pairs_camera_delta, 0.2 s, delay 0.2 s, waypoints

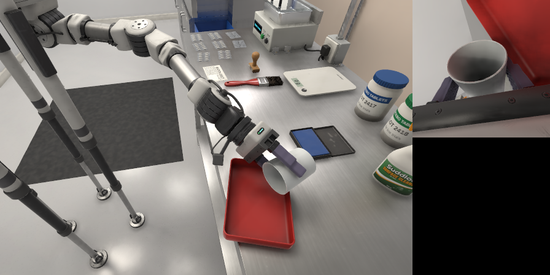R 179 79 480, 72 68 -16, -12 35 93, 72. Camera 481, -3 -70 -71

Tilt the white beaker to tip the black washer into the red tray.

position x=-7 y=+5 z=-3 rotation rx=+11.1 ry=+10.3 rz=-2.1 grip=-3
